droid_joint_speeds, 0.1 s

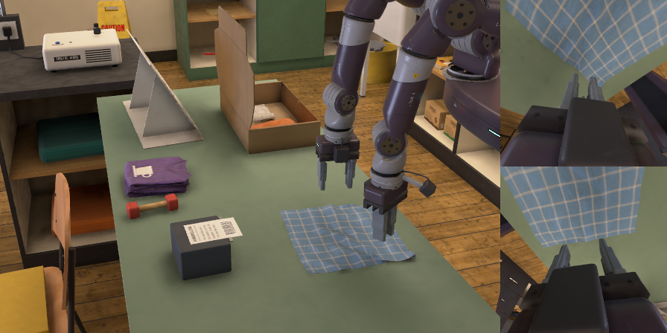R joints -9 55 1 112 -1 12 -73, 425 -129 86, 0 -1 -100, 99 -11 0, 57. L joints -18 41 30 96 -1 14 -39, 394 83 75, -3 2 -100, -85 -53 2, 21. Torso joints 816. Base. Camera 926 1085 815, -20 -86 -47, -97 23 -1

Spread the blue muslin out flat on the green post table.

[0.00, 0.00, 0.00, 0.00, 0.00, 0.00, -0.01, 0.39, -0.01, 0.00, 0.04, 0.05, 0.09, -0.05, 0.53, 0.81, 0.000, 0.000, 0.000, 0.00]
